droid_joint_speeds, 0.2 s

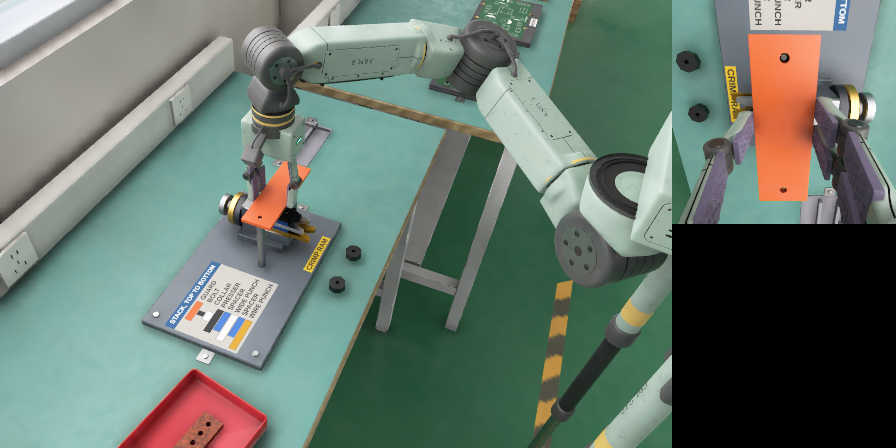R joints 42 105 -80 96 -74 98 -39, 731 72 145, 0 0 -100, 99 10 0, 51. Torso joints 614. Base. Camera 344 685 806, 28 -64 -71, -89 -46 6

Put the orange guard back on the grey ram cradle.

[0.01, -0.04, -0.04, 0.04, -0.04, -0.04, 0.01, 0.64, 0.000, 0.000, 0.000, 0.00]
